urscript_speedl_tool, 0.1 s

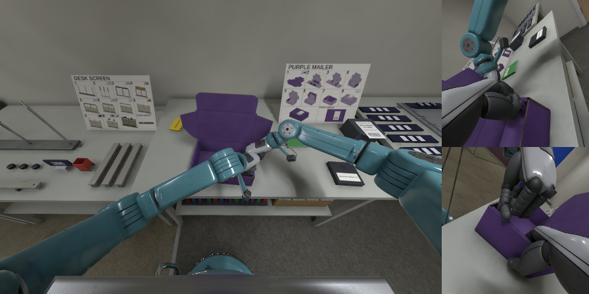R 136 542 364, 0 100 0, -99 0 10, 4, tips 16 45 123, 21 63 125, 4 64 124. L 97 492 297, -2 98 19, -74 11 -66, 0, tips 34 -68 99, 21 -43 64, 5 -40 64. Base. Head 0 50. Camera 559, 0 77 64, 100 0 0

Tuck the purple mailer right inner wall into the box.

speedl(in_tool([0.001, 0.003, 0.005, 0.00, 0.00, 0.00]), a=5) # right
rq_move(255) # right
set_thumb([0.000, 0.000, 0.000]) # right
set_index([0.000, 0.000, 0.000]) # right
set_middle([0.000, 0.000, 0.000]) # right
speedl(in_tool([-0.017, -0.008, -0.118, 0.00, 0.00, 0.00]), a=5) # left
rq_move(255) # left
set_thumb([-0.003, 0.021, 0.023]) # left
set_index([0.000, 0.000, 0.000]) # left
set_middle([0.000, 0.000, 0.000]) # left
set_base([0.000, 0.000, 0.00])
set_head([0.00, 0.00])
